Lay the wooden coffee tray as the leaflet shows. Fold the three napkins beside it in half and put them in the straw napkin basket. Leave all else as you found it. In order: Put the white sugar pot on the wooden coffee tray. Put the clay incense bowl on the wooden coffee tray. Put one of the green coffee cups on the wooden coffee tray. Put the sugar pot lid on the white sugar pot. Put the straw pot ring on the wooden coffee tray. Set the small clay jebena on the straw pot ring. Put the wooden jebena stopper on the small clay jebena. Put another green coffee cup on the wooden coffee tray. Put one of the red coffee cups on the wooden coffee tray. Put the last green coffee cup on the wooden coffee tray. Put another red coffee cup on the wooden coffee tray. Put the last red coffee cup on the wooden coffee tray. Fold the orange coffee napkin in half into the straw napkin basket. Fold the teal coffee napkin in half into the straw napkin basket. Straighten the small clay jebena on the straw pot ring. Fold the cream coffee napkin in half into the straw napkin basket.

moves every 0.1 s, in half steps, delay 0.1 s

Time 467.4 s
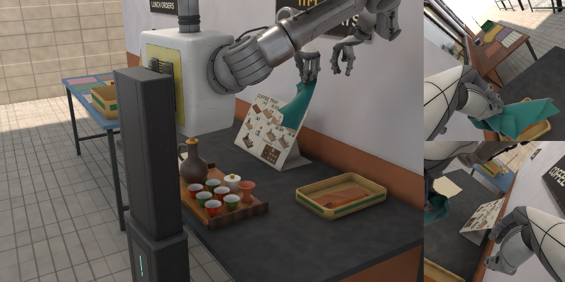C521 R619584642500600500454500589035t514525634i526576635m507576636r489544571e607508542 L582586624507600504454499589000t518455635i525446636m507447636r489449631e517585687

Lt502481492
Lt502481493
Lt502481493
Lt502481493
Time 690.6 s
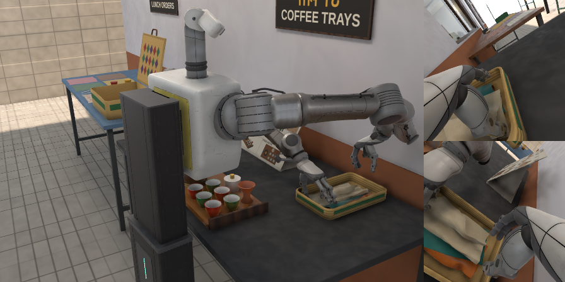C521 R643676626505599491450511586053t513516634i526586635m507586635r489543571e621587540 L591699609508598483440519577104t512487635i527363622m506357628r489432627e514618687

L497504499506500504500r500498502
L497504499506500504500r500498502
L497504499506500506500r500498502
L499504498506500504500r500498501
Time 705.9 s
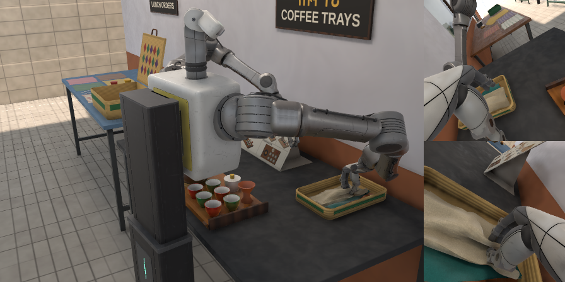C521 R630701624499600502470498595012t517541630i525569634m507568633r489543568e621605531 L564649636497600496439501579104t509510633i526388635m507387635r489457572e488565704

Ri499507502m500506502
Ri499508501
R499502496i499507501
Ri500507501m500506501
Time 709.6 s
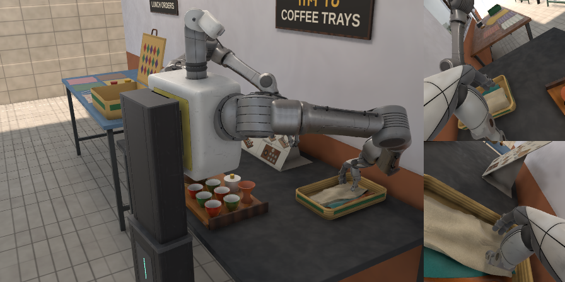C521 R630695624500600502470498595050t516536633i525602635m507602635r489543565e622599529 L564649636497600496439501579104t509510633i526388635m507387635r489457572e488564704

hold
hold
R499492498
R497480499
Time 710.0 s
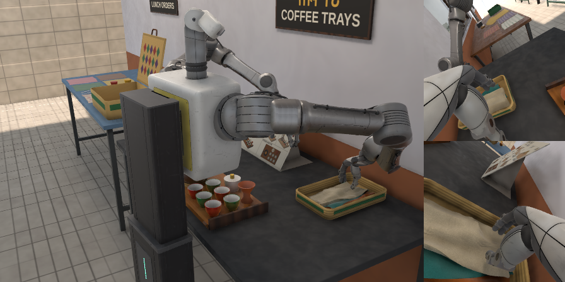C521 R630694624499600501470498595050t516536633i525602635m507602635r489543565e622598529 L564649636497600496439501579104t509510633i526388635m507387635r489457572e488564704

R497470499
R497464499
R497462499
R499462498
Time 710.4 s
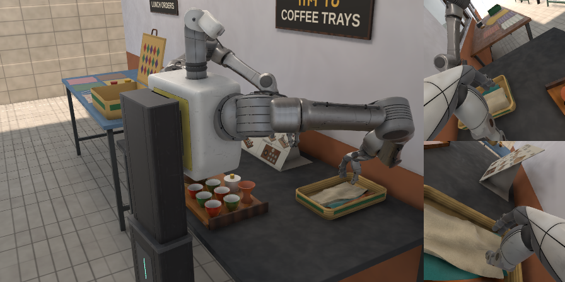C521 R630688624499600502470498595050t516536633i525602635m507602635r489543565e623594528 L564649636497600496439501579104t509510633i526388635m507387635r489457572e488564704

R499462498
R499462498
R497460499
R497460499
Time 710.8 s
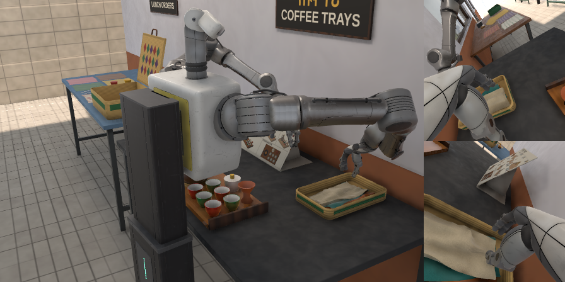C521 R630680624500600502470498595050t516536633i525602635m507602635r489543565e623588527 L564649636497600496439501579104t509510633i526388635m507387635r489457572e488564704

R499466498
R499474498
R497484499
hold
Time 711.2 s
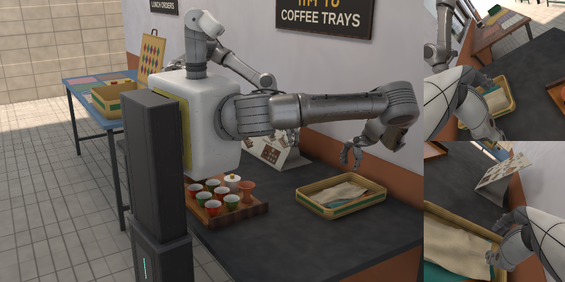C521 R630674624499600502470498595050t516536633i525602635m507602635r489543565e623583526 L564649636497600496439501579104t509510633i526388635m507387635r489457572e488564704

hold
R495494491500498500500t498491501i501489500m500491500r500500505
R487486481500496500500t496473501i501491500m500490500r500500506
R482478470500492500500t495471501i500496500m500496500
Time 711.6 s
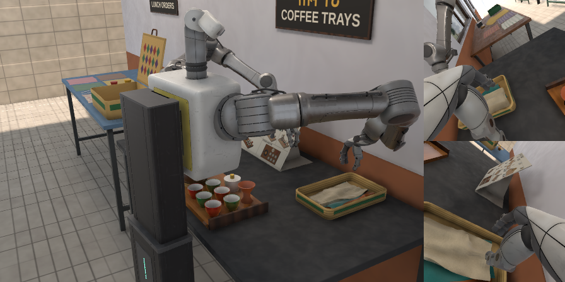C521 R630673623499600501469498595049t516532633i526596636m507598635r489543568e623582526 L564649636497600496439501579104t509510633i526388635m507387635r489457572e488564704

R477474461500490500500t496476500i500506500m500504500
R474468454500488500500t497484500i500509500m500509500
R472464448500486500500t498488500i500511500m500510500
R470464447500486500500t498489500i500508500m500511500
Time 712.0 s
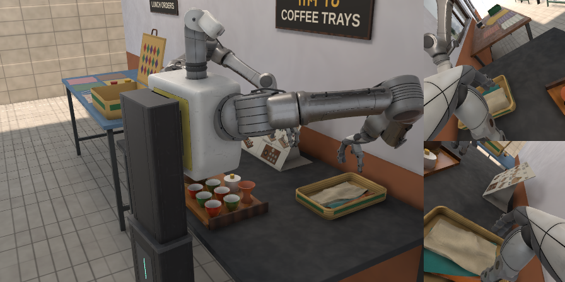C521 R625667615500600502462498592083t510501634i526601636m507601635r489543571e623577519 L564649636497600496439501579104t509510633i526388635m507387635r489457572e488564704

R470464449498486501500t499491499i500510499m500510500
R470464449498486501500t499494499i500505500m500507500
R470464449498486501500i500504499
R470466449498486501500
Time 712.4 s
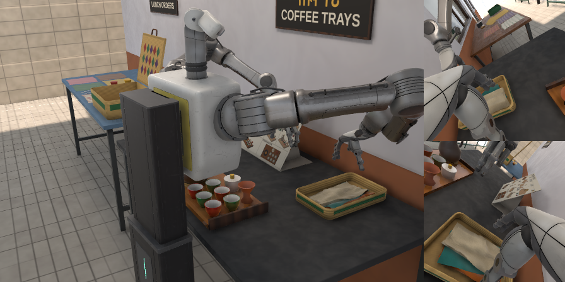C521 R619660604500600502453499588104t509490633i526612635m507612635r489543571e622570509 L564649636497600496439501579104t509510633i526388635m507387635r489457572e488565704

R470464449498486501500
R470464447498486501500
R470464449498486501500i500504499
R468464449499486503500
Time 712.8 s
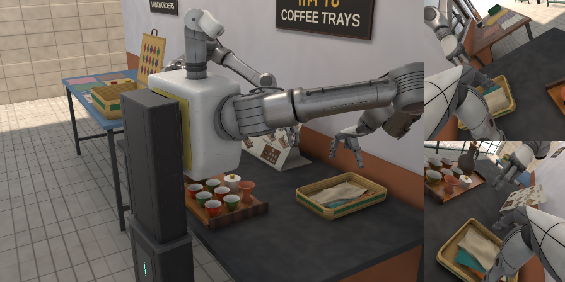C521 R613653593501600501444499583104t509490633i525608636m507613635r489543571e620565499 L564649636497600496439501579104t509510633i526388635m507387635r489457572e488565704

R469464451499486503500
R475468456498486501500
R479474463498490501500
R482482472498492501500
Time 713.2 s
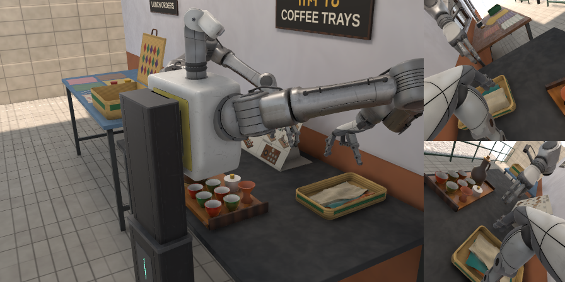C521 R608646584500600501436499577104t509490633i526612635m507613635r489543571e617560489 L564649636497600496439501579104t509510633i526388635m507387635r489457572e488565704

R487486481500494500500
R492492490
hold
R497498499
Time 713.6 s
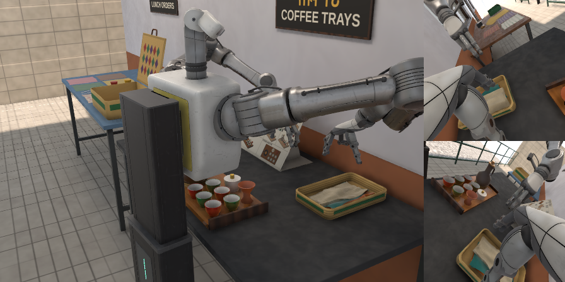C521 R606644580500600501434499575104t509490633i526612635m507613635r489543571e615559485 L564649636497600496439501579104t509510633i526388635m507387635r489457572e488565704

hold
hold
hold
hold
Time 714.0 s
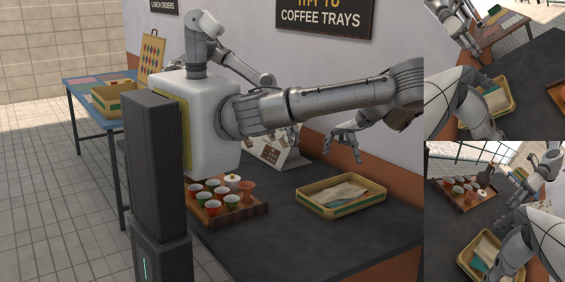C521 R606644580500600501434499575104t509490633i526612635m507613635r489543571e615559485 L564649636497600496439501579104t509510633i526388635m507387635r489457572e488565704

hold
hold
hold
hold
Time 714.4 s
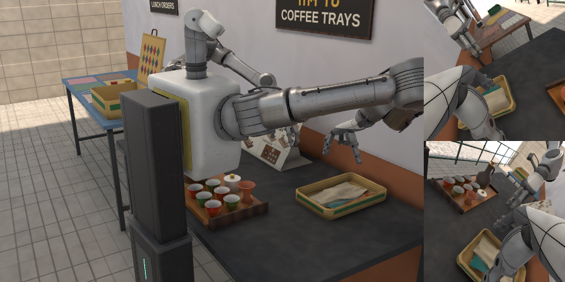C521 R606644580500600501434499575104t509490633i526612635m507613635r489543571e615559485 L564649636497600496439501579104t509510633i526388635m507387635r489457572e488565704

done
